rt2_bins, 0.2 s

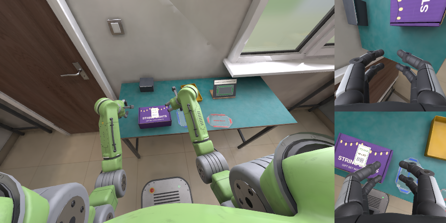R 568 -107 168, 44 16 -88, 34 -94 0, 40, tips 19 -28 147, 18 28 146, -18 28 147, -18 -29 147. L 584 214 168, 58 0 -82, -82 0 -58, 28, tips 19 22 147, 18 -22 147, -18 -22 147, -18 22 147. Base. Camera 104 -9 796, 56 -7 -83, -12 -99 0

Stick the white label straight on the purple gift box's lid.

1 128 128 128 128 128 128 173 128 128 128 128 128 128 128 128 128 128 128 128 128 128 128 128 128 128 198 128 128 128 128 128 128 128 128 128 128 128 128 128 128 128
